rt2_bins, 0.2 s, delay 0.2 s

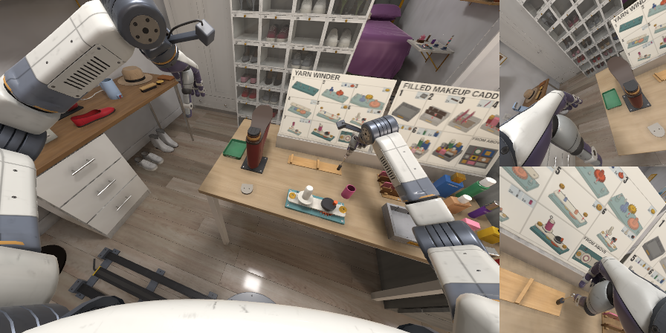R 687 -383 125, 6 -2 -100, 92 -38 6, 6, tips 15 32 124, 15 61 125, 6 44 75, -10 40 66, -22 39 60. L 565 191 385, 0 0 -100, -100 0 0, 96, tips 15 12 123, 21 -106 124, 4 -106 125, -13 -107 122, -28 -104 102. Base. Camera 129 6 613, 67 5 -74, 7 -100 0

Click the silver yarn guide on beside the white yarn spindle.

0 127 127 116 128 128 128 239 128 128 128 128 128 128 128 128 128 128 128 128 128 128 128 128 128 128 128 128 128 0 128 128 128 128 128 128 128 128 128 128 128 128 128 128 128 128 128 128
